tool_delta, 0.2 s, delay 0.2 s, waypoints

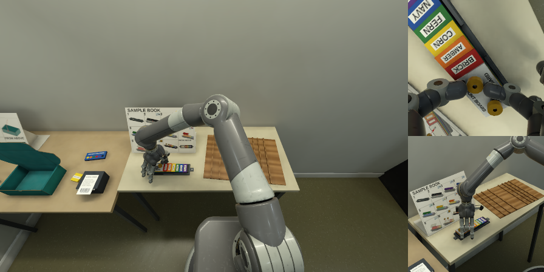R -262 842 485, 1 100 2, -63 2 -77, 21, tips 0 -24 158, 30 95 176, 0 20 160, -30 97 176. Base. Camera 895, 0 76 65, 100 0 0

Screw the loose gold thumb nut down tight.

R500499500500498398503t500498500i500520489m500502500r500519489 B500500500
